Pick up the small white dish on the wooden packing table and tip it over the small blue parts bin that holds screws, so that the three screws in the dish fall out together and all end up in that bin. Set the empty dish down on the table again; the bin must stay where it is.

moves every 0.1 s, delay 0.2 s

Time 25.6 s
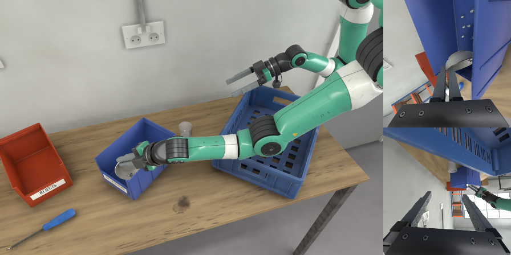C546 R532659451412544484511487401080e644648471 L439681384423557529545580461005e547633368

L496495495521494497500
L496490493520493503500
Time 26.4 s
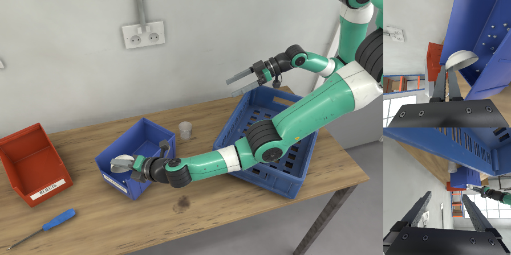C546 R532659451412544484511487401080e644648471 L437676379417536542545588514005e544630361

L504485486519490509500
L506485486518491509500
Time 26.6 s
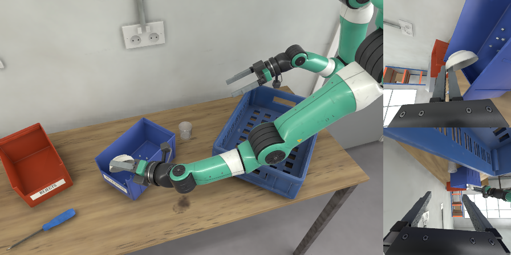C546 R532659451412544484511487401080e644648471 L437674377413529540541588524005e546631360

L507487489516493508500
L506490493512496507500
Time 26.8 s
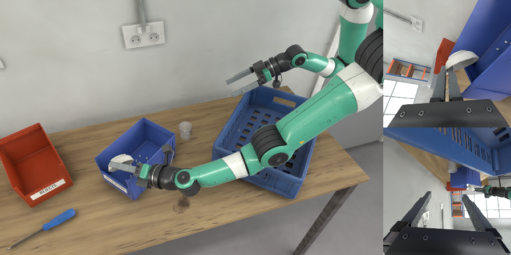C546 R532659451412544484511487401080e644648471 L438671374409518537533586539005e548633360

L504493496507498505500
hold
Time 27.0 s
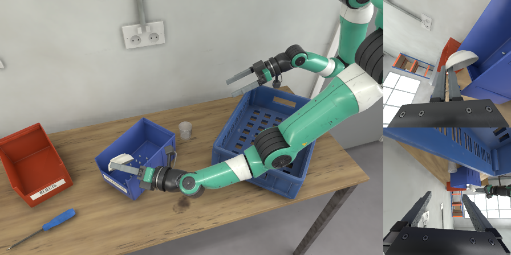C546 R532659451412544484511487401080e644648471 L439669372407510534527583549005e550635360

hold
hold
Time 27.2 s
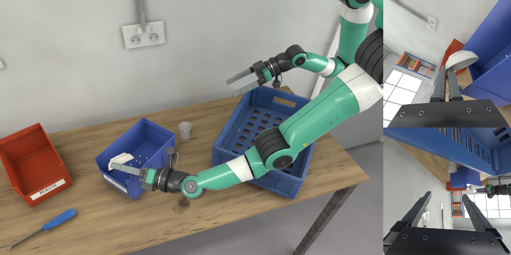C546 R532659451412544484511487401080e644648471 L440668371406506534524582552005e551635360

L498502505495502498500
L497505510489503497500
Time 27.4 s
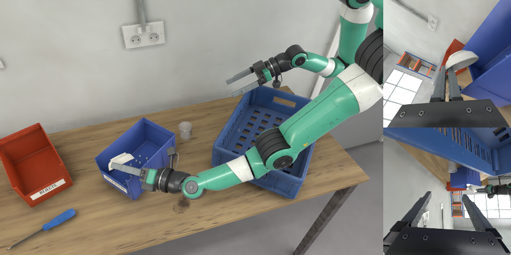C546 R532659451412544484511487401080e644648471 L440668371406505534523582552005e551636360

L497508514483505496500
L497511515480505496500
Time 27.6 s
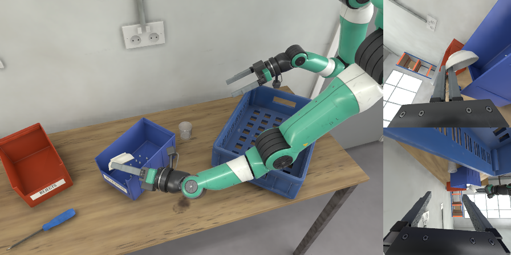C546 R532659451412544484511487401080e644648471 L440668372406507535525583549005e551636360

L497511514479506496500
L497511514478506496500
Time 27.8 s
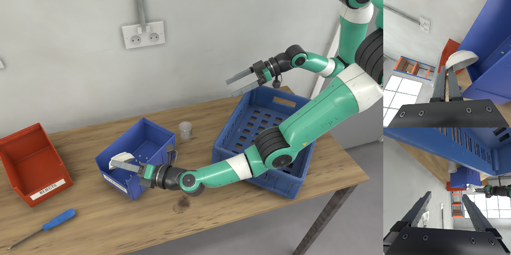C546 R532659451412544484511487401080e644648471 L439669374408513536528588539005e551636361

L498510513477506496500
L500510512477505496500
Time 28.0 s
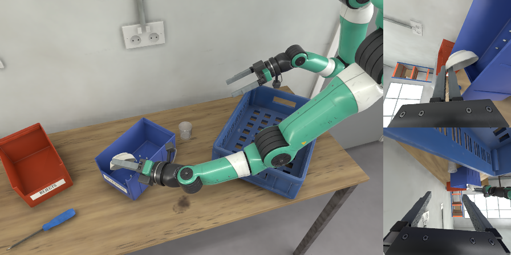C546 R532659451412544484511487401080e644648471 L439671377409520537531591526005e551636362

L501510512478505496500
L501509512478505495500
